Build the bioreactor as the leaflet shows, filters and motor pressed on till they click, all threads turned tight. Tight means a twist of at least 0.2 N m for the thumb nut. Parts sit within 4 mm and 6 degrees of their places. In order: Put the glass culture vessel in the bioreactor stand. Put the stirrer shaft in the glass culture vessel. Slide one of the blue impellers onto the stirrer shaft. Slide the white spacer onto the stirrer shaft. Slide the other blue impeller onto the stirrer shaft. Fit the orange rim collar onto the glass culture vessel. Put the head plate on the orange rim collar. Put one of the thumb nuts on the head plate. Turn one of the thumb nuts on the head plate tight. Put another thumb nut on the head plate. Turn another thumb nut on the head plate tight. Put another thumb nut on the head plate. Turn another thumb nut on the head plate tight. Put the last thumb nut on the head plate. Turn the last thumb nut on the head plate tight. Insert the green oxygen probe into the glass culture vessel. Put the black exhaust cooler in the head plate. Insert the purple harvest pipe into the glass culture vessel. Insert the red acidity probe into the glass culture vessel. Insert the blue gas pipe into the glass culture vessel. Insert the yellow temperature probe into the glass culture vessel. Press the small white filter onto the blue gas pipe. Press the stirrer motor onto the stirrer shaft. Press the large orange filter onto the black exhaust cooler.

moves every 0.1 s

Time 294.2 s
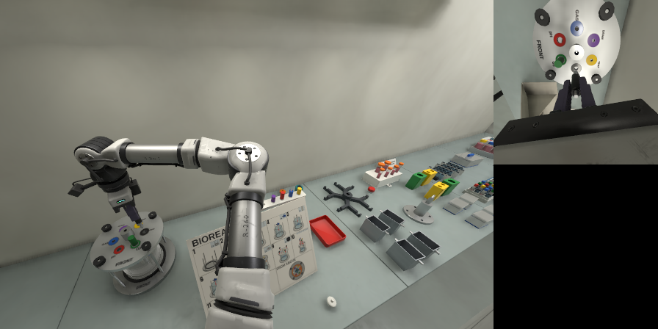C534 R405610333499600500442500581017e495558326

hold
R500500500
hold
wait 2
R500504500
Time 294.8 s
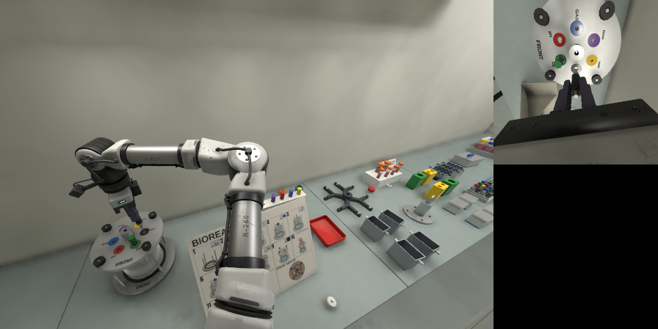C534 R405611333499600500442500581017e495558326

R500509500
R499512500499500501500
R499512501
R500511501
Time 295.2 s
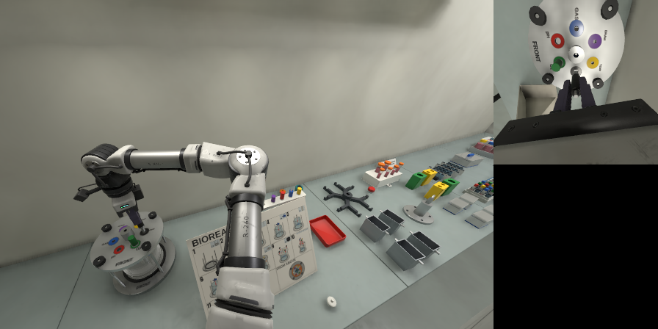C534 R405616334498600499442500581017e495560327

R500510500
R500512499
R500514499
R500513500
